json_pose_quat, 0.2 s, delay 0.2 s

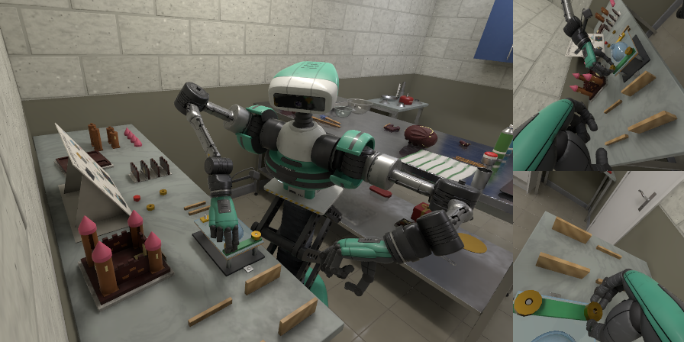R 494 45 94, -1 -1 -100, 60 80 -1, 22, tips 15 29 124, 24 67 125, 6 66 125, -10 42 57, -22 42 52. L 518 366 187, 39 -13 -91, -4 99 -16, 16, tips 17 -26 107, 17 -69 108, 6 -44 74, -10 -40 66, -21 -39 60. Base. Camera 988 482 658, -72 -53 -45, -61 79 7
{"right": {"position": [0.494, 0.045, 0.094], "rotation": [0.001, -0.316, -0.949, 0.004], "gripper": 0.022, "thumb": [0.015, 0.029, 0.124], "index": [0.024, 0.067, 0.125], "middle": [0.006, 0.066, 0.125], "ring": [-0.010, 0.042, 0.057], "little": [-0.022, 0.042, 0.052]}, "left": {"position": [0.518, 0.366, 0.187], "rotation": [0.199, -0.038, 0.976, -0.076], "gripper": 0.016, "thumb": [0.017, -0.026, 0.107], "index": [0.017, -0.069, 0.108], "middle": [0.006, -0.044, 0.074], "ring": [-0.010, -0.040, 0.066], "little": [-0.021, -0.039, 0.060]}, "base": [0.000, 0.000, 0.000]}

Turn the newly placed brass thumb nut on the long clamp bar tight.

{"right": {"position": [0.494, 0.046, 0.093], "rotation": [-0.002, -0.602, -0.798, 0.005], "gripper": 0.007, "thumb": [0.017, 0.045, 0.119], "index": [0.023, 0.057, 0.123], "middle": [0.006, 0.057, 0.122], "ring": [-0.010, 0.043, 0.056], "little": [-0.021, 0.042, 0.051]}, "left": {"position": [0.519, 0.366, 0.187], "thumb": [0.017, -0.025, 0.107], "little": [-0.021, -0.039, 0.059]}}
